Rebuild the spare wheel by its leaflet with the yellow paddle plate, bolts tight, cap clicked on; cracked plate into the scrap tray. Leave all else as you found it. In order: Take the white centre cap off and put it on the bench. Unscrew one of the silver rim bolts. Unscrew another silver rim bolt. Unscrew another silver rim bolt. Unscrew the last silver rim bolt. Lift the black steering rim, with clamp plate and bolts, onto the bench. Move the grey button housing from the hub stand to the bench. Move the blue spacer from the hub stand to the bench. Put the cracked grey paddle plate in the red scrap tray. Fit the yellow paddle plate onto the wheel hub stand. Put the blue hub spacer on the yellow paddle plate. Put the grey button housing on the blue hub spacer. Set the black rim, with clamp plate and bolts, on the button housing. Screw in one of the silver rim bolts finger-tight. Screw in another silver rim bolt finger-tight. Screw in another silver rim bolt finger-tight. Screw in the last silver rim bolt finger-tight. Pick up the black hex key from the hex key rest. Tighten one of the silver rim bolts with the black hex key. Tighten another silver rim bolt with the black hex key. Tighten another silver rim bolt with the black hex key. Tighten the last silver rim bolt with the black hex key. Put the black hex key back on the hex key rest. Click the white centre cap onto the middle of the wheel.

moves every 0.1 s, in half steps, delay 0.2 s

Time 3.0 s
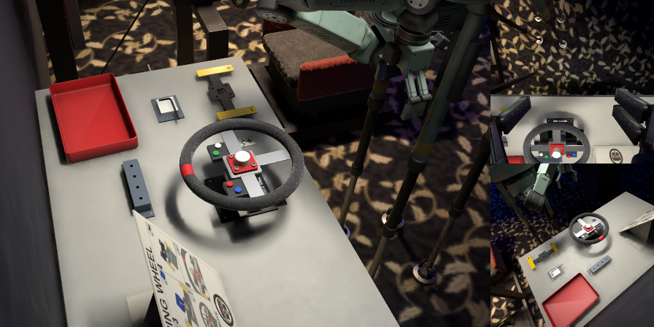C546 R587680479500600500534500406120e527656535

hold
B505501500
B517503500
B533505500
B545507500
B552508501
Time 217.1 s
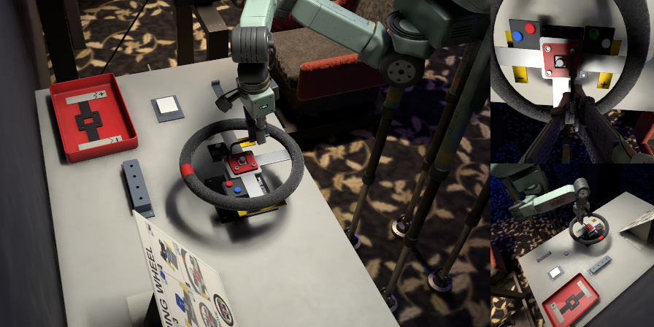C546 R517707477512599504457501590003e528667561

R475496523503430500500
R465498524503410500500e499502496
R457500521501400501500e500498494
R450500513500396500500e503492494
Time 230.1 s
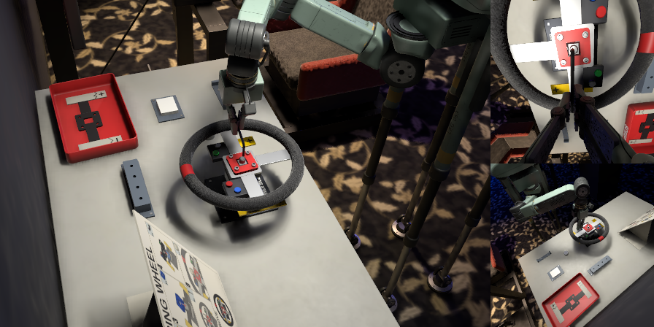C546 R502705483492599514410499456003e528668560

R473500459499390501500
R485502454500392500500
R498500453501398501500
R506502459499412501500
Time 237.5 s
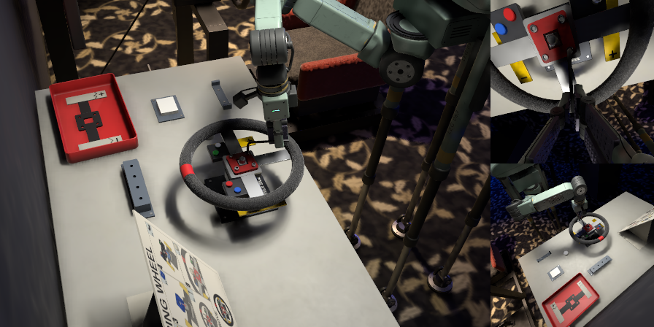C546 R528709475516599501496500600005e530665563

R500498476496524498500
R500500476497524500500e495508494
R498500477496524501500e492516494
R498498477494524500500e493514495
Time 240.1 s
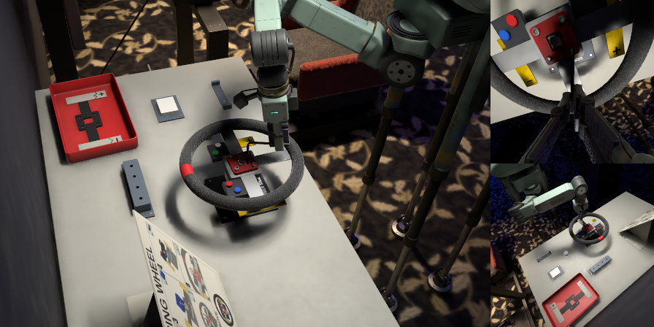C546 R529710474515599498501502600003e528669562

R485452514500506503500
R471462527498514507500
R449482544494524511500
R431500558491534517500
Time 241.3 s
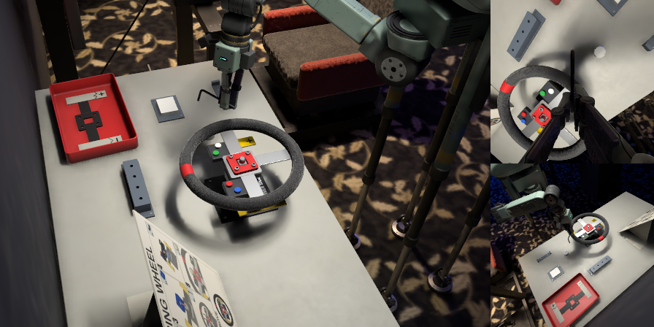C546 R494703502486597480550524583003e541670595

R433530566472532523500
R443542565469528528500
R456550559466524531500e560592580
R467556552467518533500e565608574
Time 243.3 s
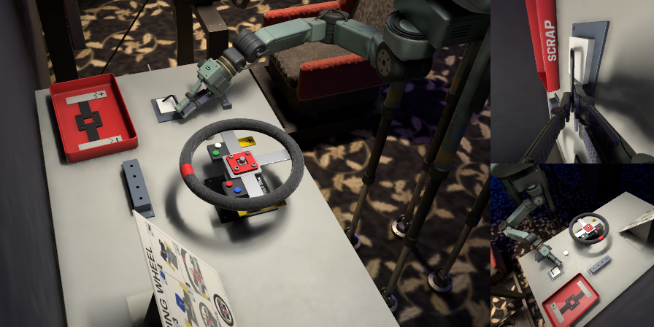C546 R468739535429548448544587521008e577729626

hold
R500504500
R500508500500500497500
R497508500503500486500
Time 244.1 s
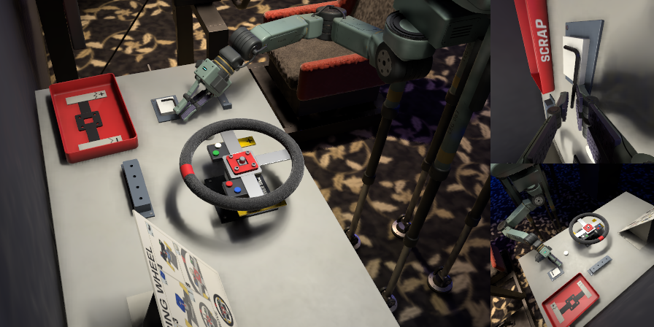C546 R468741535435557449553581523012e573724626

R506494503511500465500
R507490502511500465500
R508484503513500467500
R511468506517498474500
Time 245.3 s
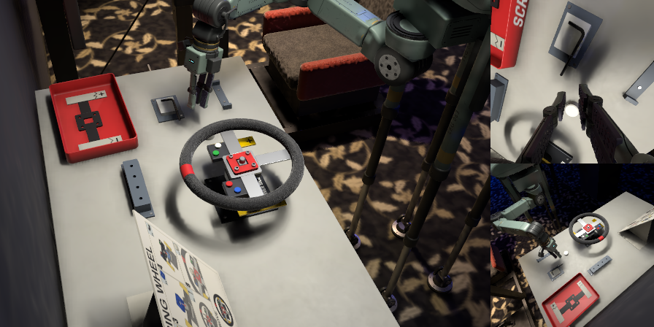C546 R479729530486597483559522578025e546685608

R529520460519440491500
R517532477512462492500
R508538488504482496500
R502526496
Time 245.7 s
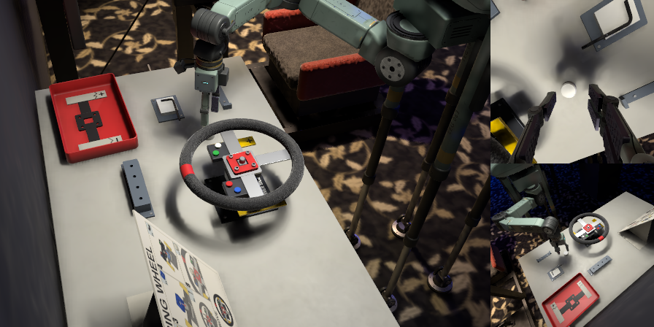C546 R487732519498600498508502600052e537683595

R500508500
R500502500500500500500
R500500500
R500500500
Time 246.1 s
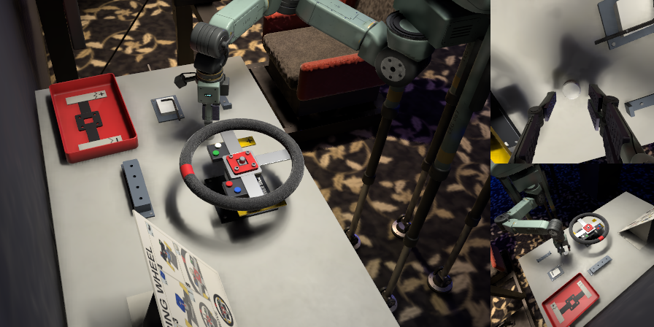C546 R487736519499600499503501600052e536684595

hold
R500502500
R494512500501498499500
R492524500501496499500
R493528498500496500500
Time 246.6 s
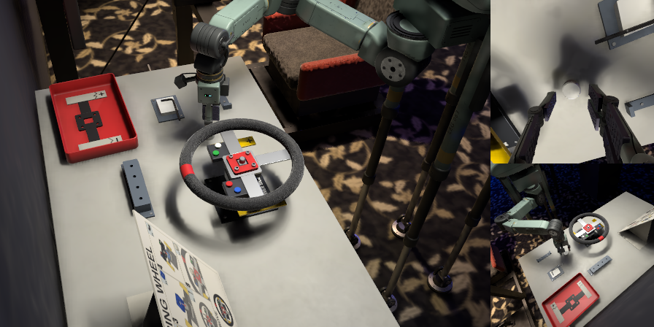C546 R487737519500600500503500600052e536685594

R499524499
hold
R500504500
hold
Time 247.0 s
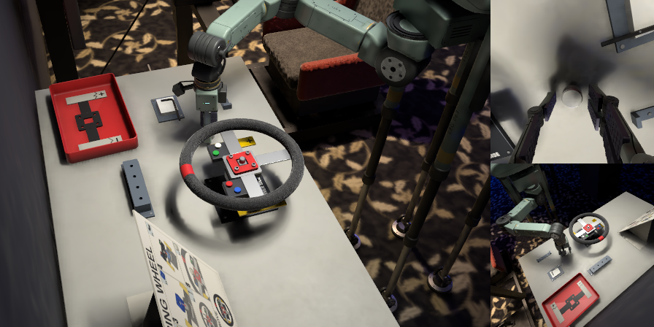C546 R486742518500600500501500600052e535687594

R500500500500500500460
R500498500500500500460
R500500500500500500460
R500500500500500500460
R500500500500500500463
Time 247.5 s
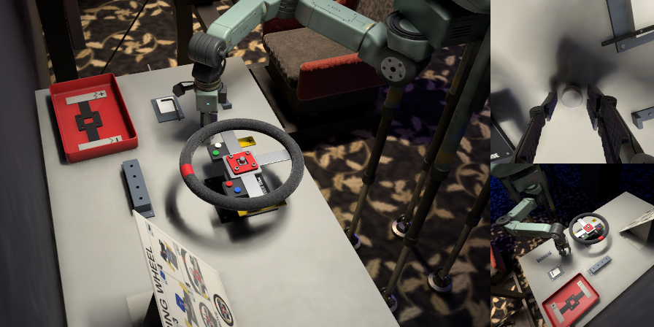C546 R486742518500600500501500600041e535687594

hold
hold
hold
hold
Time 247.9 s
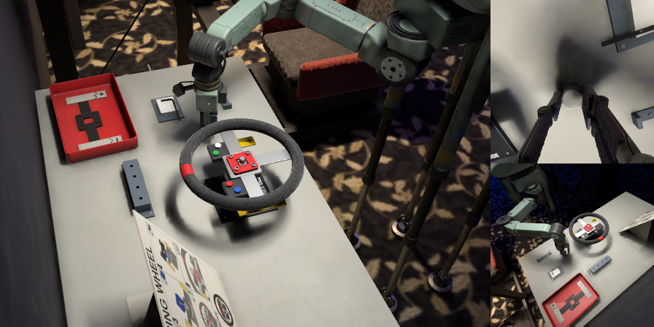C546 R486742518500600500501500600032e535687594

hold
R500470500
R500438500
R500414500
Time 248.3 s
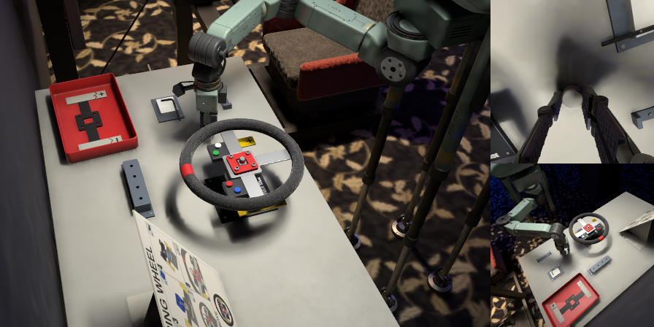C546 R486740518500600500501500600032e535686594

R500406500
R500404500
R500412497
R505418485
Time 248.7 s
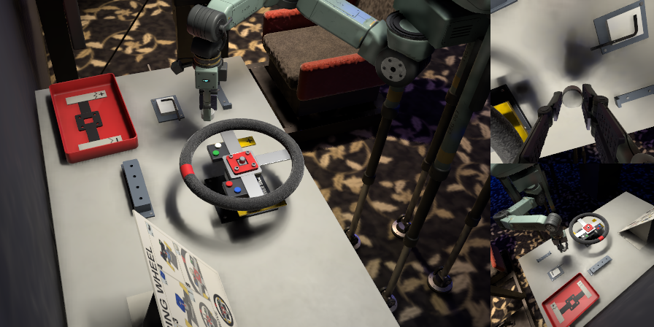C546 R486720519500600500501500600032e537676592

R514424468
R525452442e485478457
R533478418e480486448
R538494408
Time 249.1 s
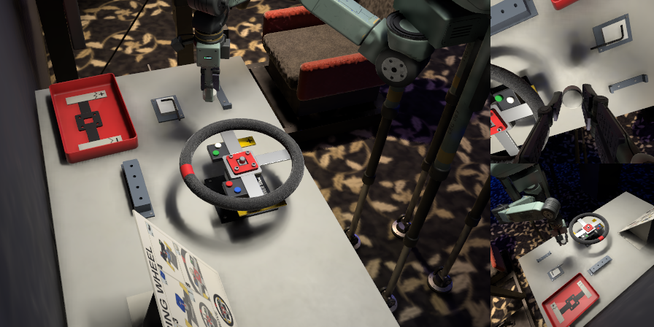C546 R489705511500600500501500600032e536668585

R538498408
R538500408
R538500408
R539500407
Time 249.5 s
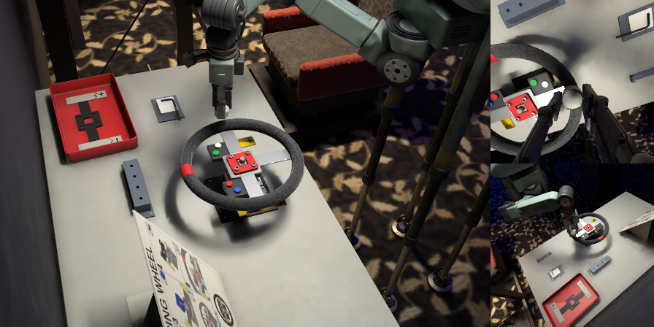C546 R498704491500600500501500600032e532665572

R538500411
R533506424
R527512437
R516522464
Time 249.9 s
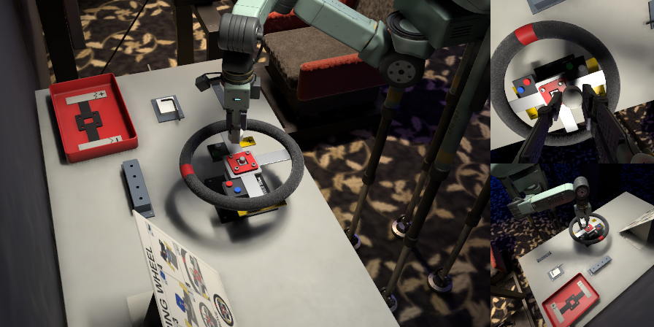C546 R506704472500600501501499600032e529663557

R506528486
R502522496
hold
hold
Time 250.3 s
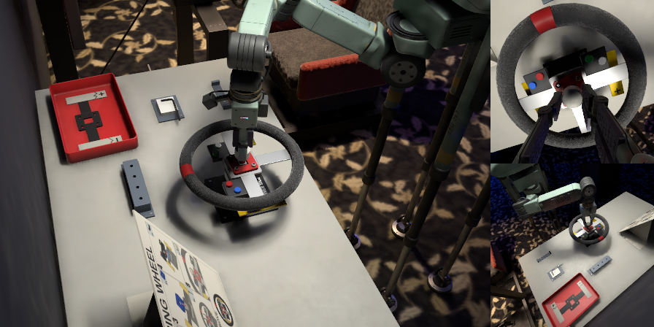C546 R508709467500600500501500600032e528665554

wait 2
R501504501
R501508501
R499510501
R500510500
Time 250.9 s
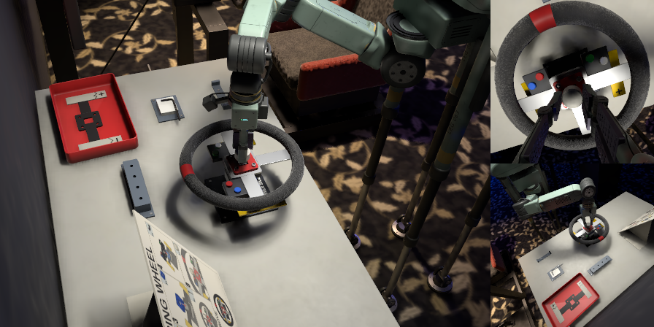C546 R509710467500600500501500600032e528666554

R500512500
R500514500
R499514501
R499510501
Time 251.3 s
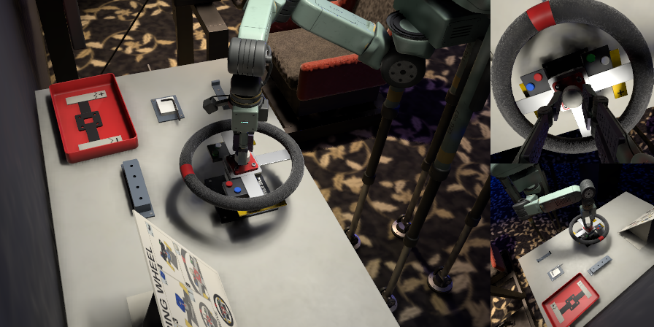C546 R508712467500600500501500600032e527667555

R499510501
R499512501
R499514501
hold
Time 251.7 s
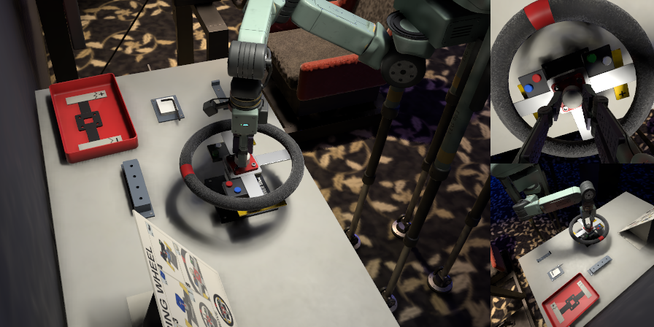C546 R508713467500600499501501600032e527667555

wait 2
R499506501
R499500501
R500496503
R500492503
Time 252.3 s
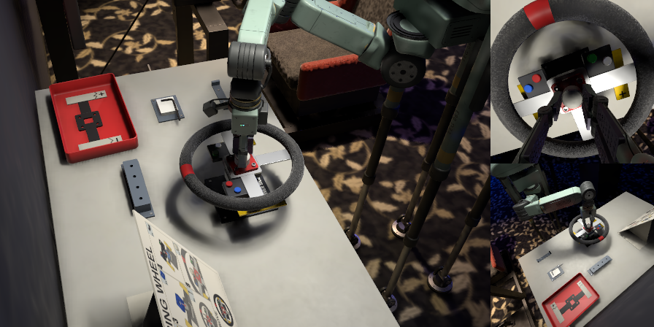C546 R508713467500600500501500600032e527667555

hold
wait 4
R499494501
R499496501500500500518
hold
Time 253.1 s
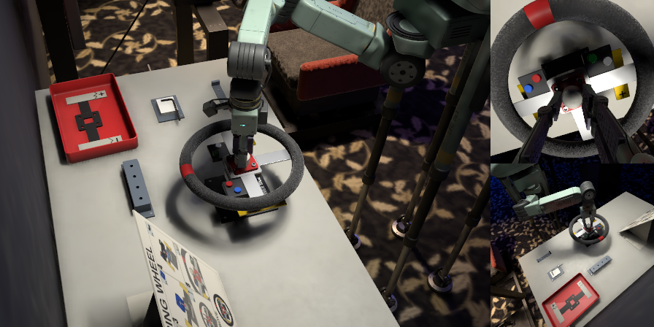C546 R508713467500600500501500600032e527667555

hold
hold
hold
hold
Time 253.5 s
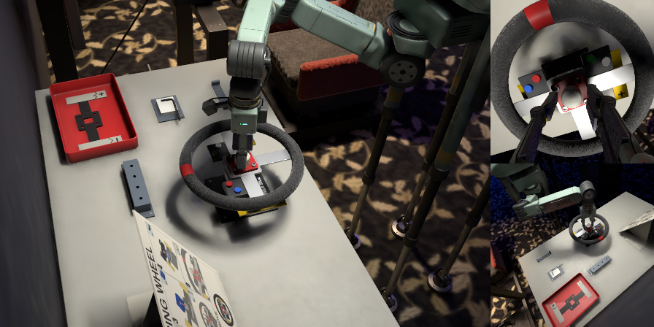C546 R508713467500600500501500600050e527667555

R500496500
R500474500
R503446500
R510426502e510474491
R515420505500500500520
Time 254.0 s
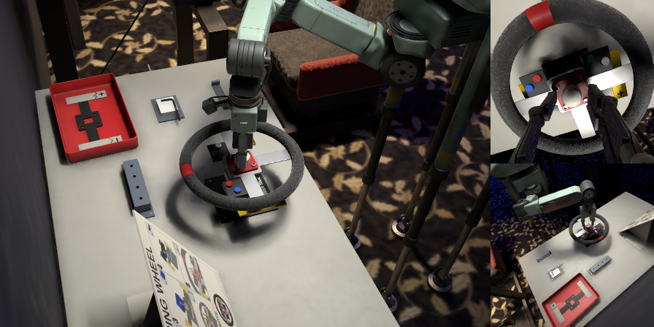C546 R508709467500600500501500600050e529664554

R520432507
R521448508
R515472505
hold
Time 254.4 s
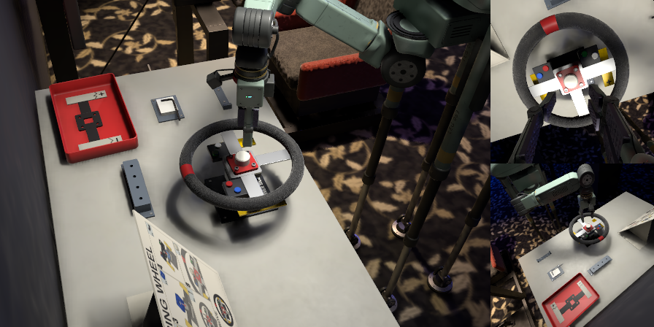C546 R512693469500600499501501600059e532658553

R500500500
hold
hold
hold
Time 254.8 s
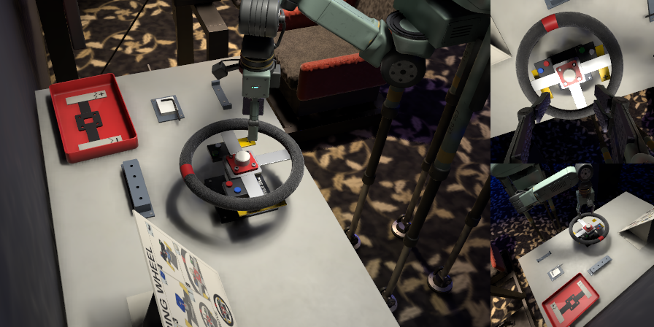C546 R513691469500600500501500600070e532657553

hold
hold
hold
hold
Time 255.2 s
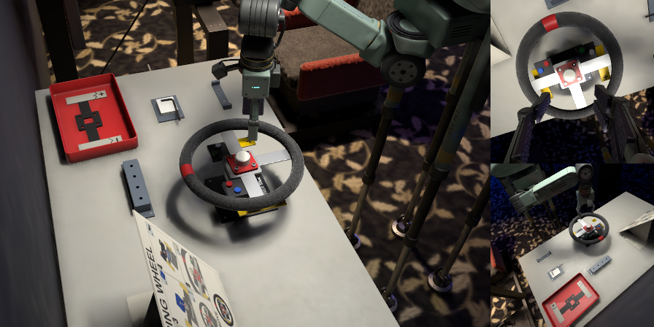C546 R513691469500600500501500600070e532657553

hold
hold
hold
hold
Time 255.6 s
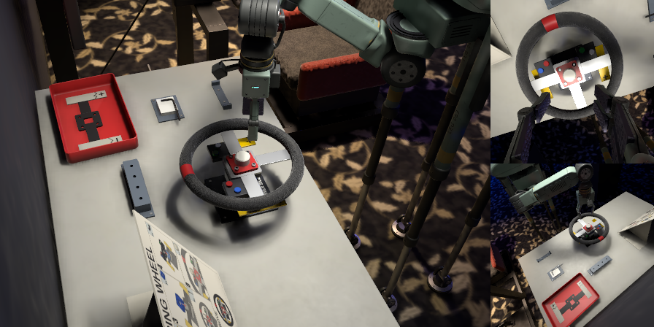C546 R513691469500600500501500600070e532657553

done
